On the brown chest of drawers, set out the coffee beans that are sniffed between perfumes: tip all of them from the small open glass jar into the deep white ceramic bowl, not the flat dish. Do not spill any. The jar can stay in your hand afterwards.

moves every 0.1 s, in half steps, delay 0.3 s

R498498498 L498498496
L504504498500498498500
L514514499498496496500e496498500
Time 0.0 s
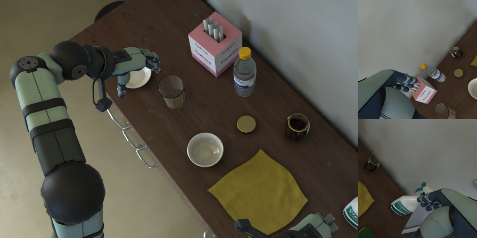C566 R529717281501600500581500559081t513490603i518589604m503590605r489590602e511651201 L450698361501600499419500441081t513510603i518411604m503411605r489410602e439647288

R500500496 L532532503495494491500e500500504
L548552505491490485500
L560564508488488481500
L565570510488486479500
L565570510488484479500
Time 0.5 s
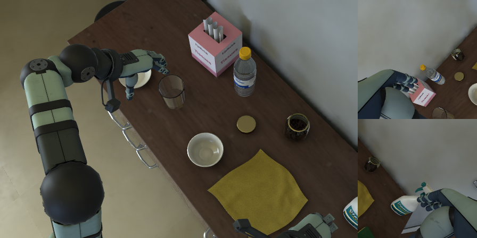C566 R529717280501600499581500559081t513490603i518589604m503590605r489590602e511651201 L457705362507600495422503437081t513510603i518411604m503411605r489410602e440647289

L566570508488484477500
L564570506486486477500
L564572506486484477500
L566572506486484477500e534536545
L566570506486484475500e534542545
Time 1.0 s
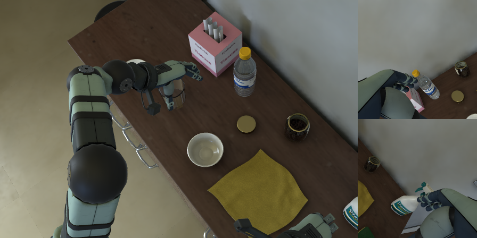C566 R529717281501600499581500559081t513490603i518589604m503590605r489590602e511651201 L475725365529595485433508426081t513510603i518411604m503410605r489410602e447653298

L566572506486482475500
L566572506486482475500
L564570504484482474500
L562568502485482472500
L560566502487482473500
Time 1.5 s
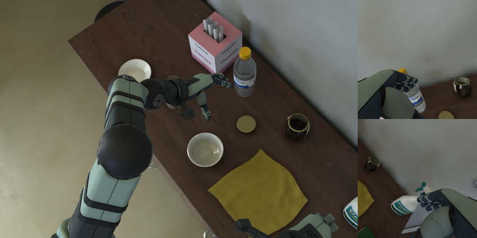C566 R529717281501600499581500559081t513490603i518589604m503590605r489590602e511651201 L494745368552583479448511415081t513510603i518411604m503410605r489410602e455664311

L558566502484482474500
L556562499484482474500
L554560499484482474500
L553558497485482472500
L551556495485482472500
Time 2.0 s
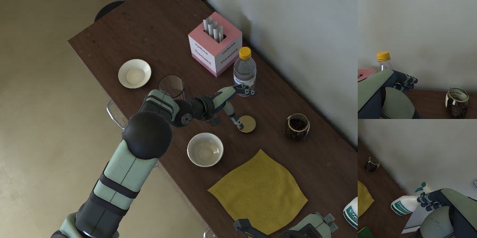C566 R529717281501600499581500559081t513490603i518589604m503590605r489590602e511651201 L511763369574564478466508406081t513510603i518411604m503410605r489410602e460679322

L543548494488484479500
L531534495492486483500e513544509
L519518494493492489500
L507506495
hold
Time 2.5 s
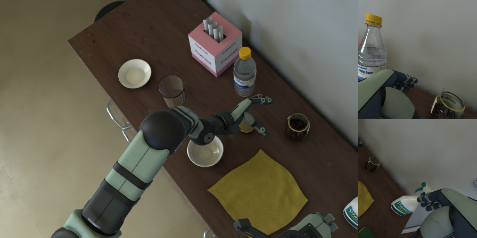C566 R529717281501600499581500559081t513490603i518589604m503590605r489590602e511651201 L524776369588544484482501402081t513510603i518411604m503410605r489410602e464694328

hold
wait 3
L498498496
hold
hold
L502498496
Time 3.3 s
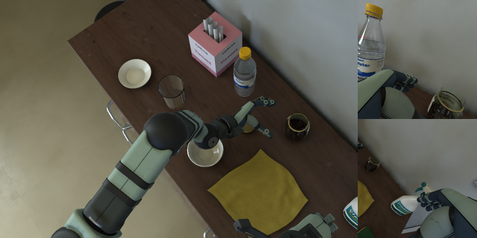C566 R529717281501600499581500559081t513490603i518589604m503590605r489590602e511651201 L525777368589542484483500401081t513510603i518411604m503410605r489410602e464695328

L513504495
L527512495
L539520492
L547522492
L551524491502498500500
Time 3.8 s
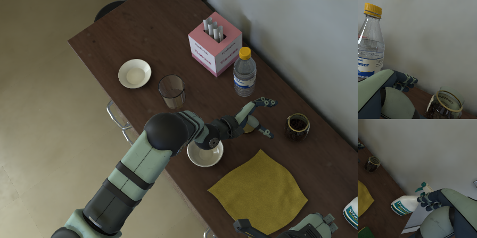C566 R529717281501600499581500559081t513490603i518589604m503590605r489590602e511651201 L527778368589542484483500401081t513510603i518411604m503410605r489410602e465697328

L549524491t500499501i500502501m500502500r500502500
L543520490t500496501i500505501m500505500r500505500
L535516491t500496501r500505500
L523510494t500494501i500505500m500505500r500505500
L513506495t500493500i500505500m500505500r500505500
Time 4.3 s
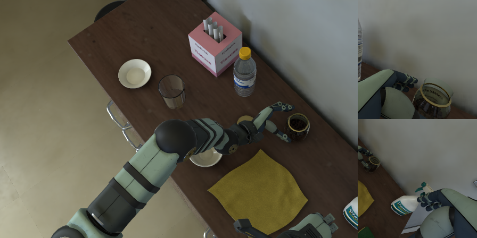C566 R529717281501600499581500559081t513490603i518589604m503590605r489590602e511651201 L540784366589542485483500401081t513510604i518412605m503411605r489411602e469705326

L506502497t500494500i500505500m500505500r500505500
Lt500496500i500505500m500505500r500505500
Lt500495500i500505500m500505500r500505500
Lt500494500i500505500m500505500r500505500
Li500505500m500505500r500505500
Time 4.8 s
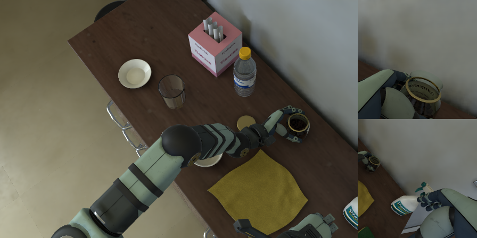C566 R529717280501600499581500559081t513490603i518589604m503590605r489590602e511651201 L545787366589543485483500401068t513501604i518421605m503419605r490419602e470708326

Lt499500500i500505500m500505500r500501500
Li500500501m500501500
Lt501482499i500508500m500504500r500502500
Lt503463494i500518498m500508499r500505500
Lt504452486i499526495m500513498r500507500
L498496498t504455487r500508500
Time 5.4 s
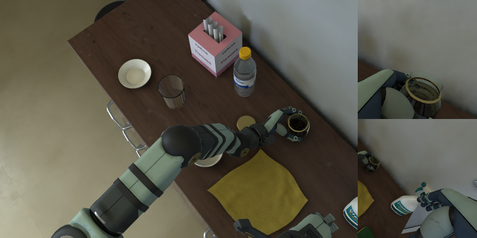C566 R529717281501600499581500559081t513490603i518589604m503590605r489590602e511651201 L545787366589543485483501401059t513497604i518427606m504426605r490424602e470708326

L496486498t503454485i499528495m500516497
L492472495498498500500i500528495
L481454490492490501500r501509500
L468444481485480505500
L458448476479474506500e472426499
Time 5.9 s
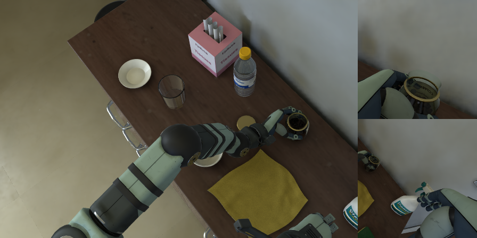C566 R529717281501600499581500559081t513490603i518589604m503590605r489590602e511651201 L545785365589543486484500401054t513493604i517427605m503426605r489424602e470705326

L454462474477472506500
L454472474477472506500
L454478474477472506500
L452482473477470508500
L451486471477470508500
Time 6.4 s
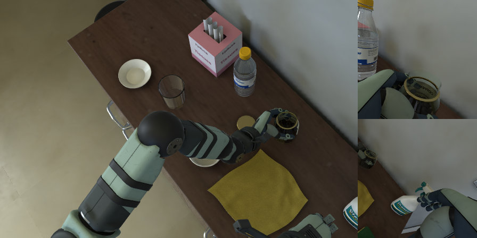C566 R529717280501600499581500559081t513490603i518589604m503590605r489590602e511651201 L534774360589545498507482402054t513493604i517427605m503426605r489424602e461687326

L449488471477470508500
L447490471477470508500
L445492471477470506500
L445496471477470506500e493476485
L445498471475470508500
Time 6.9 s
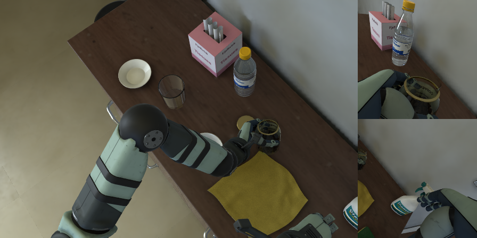C566 R529717280501600499581500559081t513490603i518589604m503590605r489590602e511651201 L521771353584552511534463414054t513493604i517427605m503426605r489424602e456678325

L445498469475470508500
L445502469477470508500
L447504471477470508500t502455486
L449506471477470506500
L450508473477470506500
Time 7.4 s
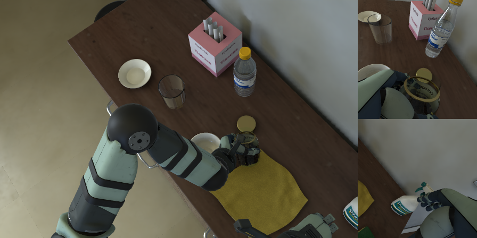C566 R529717280501600499581500559081t513490603i518589604m503590605r489590602e511651201 L505771345576561521558449436054t513493604i517427605m503426605r489424602e452672322

L452510473477472508500
L456512476477472508500
L460512478477472506500t504453483i500530494m501518497r501507500
L466512481479474506500
L475510486484482504500
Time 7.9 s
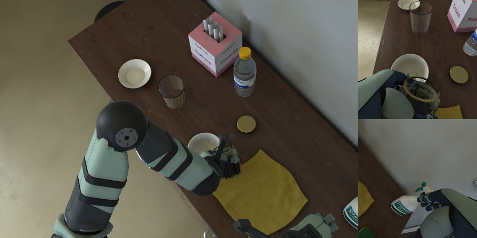C566 R529717280501600499581500559081t513490603i518589604m503590605r489590602e511651201 L492774339566571526575443467054t513493604i517427605m503426605r489424602e448670324

L485506491490488503500
hold
hold
L498498496500500500500
hold
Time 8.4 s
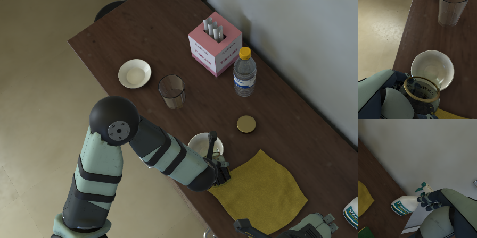C566 R529717281501600499581500559081t513490603i518589604m503590605r489590602e511651201 L486777336559576527581443486054t513493604i518427605m504426605r490424602e445671326

hold
hold
hold
hold
hold
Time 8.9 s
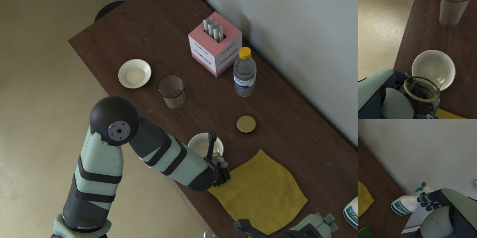C566 R529717281501600499581500559081t513490603i518589604m503590605r489590602e511651201 L486777336559576527581443486054t513493604i518427605m504426605r490424602e445671326

hold
L502496500492496497500
L502496500484494494500
L502494502477492490500
L504494502469488487500
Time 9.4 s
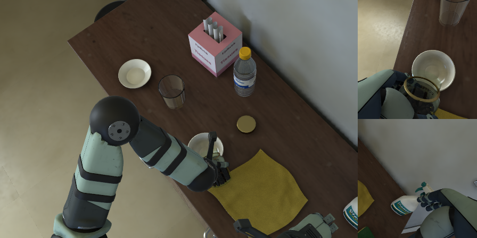C566 R529717280501600499581500559081t513490603i518589604m503590605r489590602e511651201 L487777336559577525580442488054t513493604i518427605m504426605r490424602e444671327

L506494505467486485500
L503494506467488483500
L503496506467488483500
L503496506467488483500
L501498506470488481500
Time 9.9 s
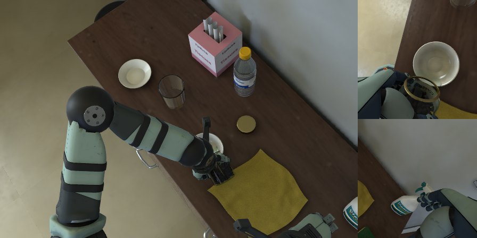C566 R529717281501600499581500559081t513490603i518589604m503590605r489590602e511651201 L488776337567574511573432513054t513493604i518427605m504426605r490424602e429676336

L501498506472488479500
L501500506474488481500
L499502506475488484500
L499500506479488484500
L499500506481490484500
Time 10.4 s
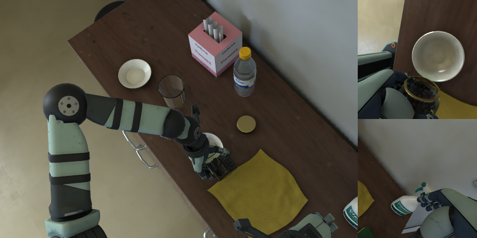C566 R529717281501600499581500559081t513490603i518589604m503590605r489590602e511651201 L489776339579562500556429543054t514493604i518427605m504426605r490424602e414685342

L498500504481492484500
L498500504483492484500
L497500506485492485500
L497498506485490485500
L495498506483490484500
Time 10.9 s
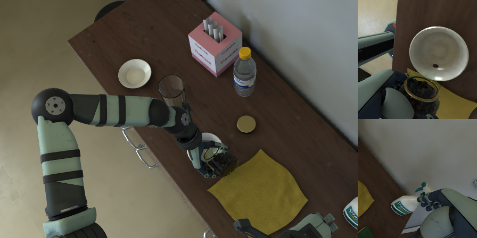C566 R529717281501600499581500559081t513490603i518589604m503590605r489590602e511651201 L489776341586550498542431559054t514493604i518427605m504426605r490424602e403694345

L495498506483492484500
L495498506485492485500
L495496506485492485500
L493496505485492485500
L493496505485492485500
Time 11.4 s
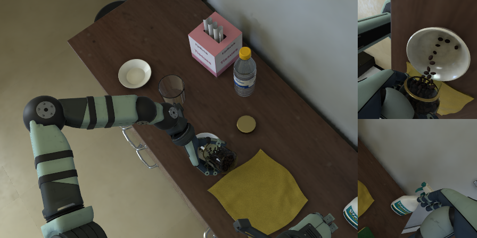C566 R529717281501600499581500559081t513490603i518589604m503590605r489590602e511651201 L489776344593537499527435571054t514493604i518427605m504426605r490424602e395703345

L494494503486492483500
L494492503488490483500
L494494503488490483500
L493494505488492483500
L491494505488492483500
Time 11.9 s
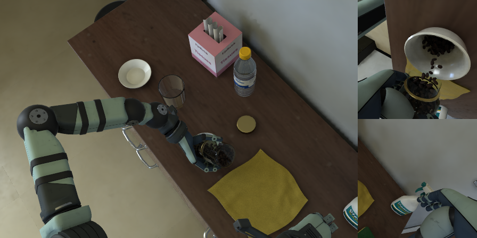C566 R529717281501600499581500559081t513490603i518589604m503590605r489590602e511651201 L488774346597522503511443581054t514493604i518427605m504426605r490424602e387711343

L491494505488492483500
L492494503488492481500
L494494503488490481500
L494496503488490481500
L492498503488492481500
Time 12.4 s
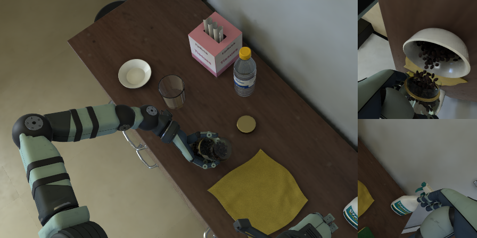C566 R529717281501600499581500559081t513490603i518589604m503590605r489590602e511651201 L486773348599507509495453588054t514493604i518427605m504426605r490424602e383717341

L492498501490492481500
L492496501490492481500
L492496501490492481500
L492496501492492483500
L494494499493494485500
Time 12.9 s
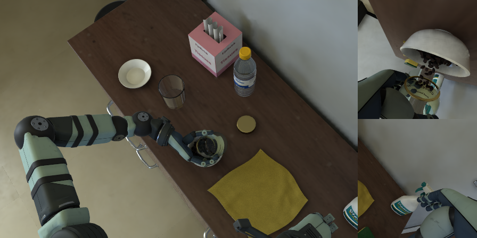C566 R529717281501600499581500559081t513490603i518589604m503590605r489590602e511651201 L484772350598491517481465592054t514493604i518427605m504426605r490424602e384719342

L496494498495496489500
hold
hold
hold
L498492498506500501500
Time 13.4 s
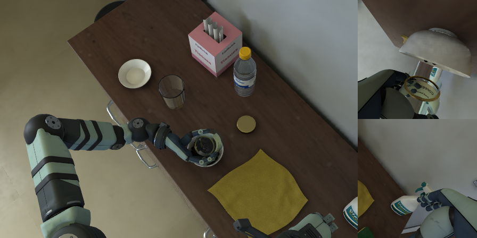C566 R529717281501600499581500559081t513490603i518589604m503590605r489590602e511651201 L483772351596481523473473592054t514493604i518427605m504426605r490424602e388721343

L500488498512500503500
L498480500522502506500
L498474500529504507500
L496472500533506507500
L496472500535506507500
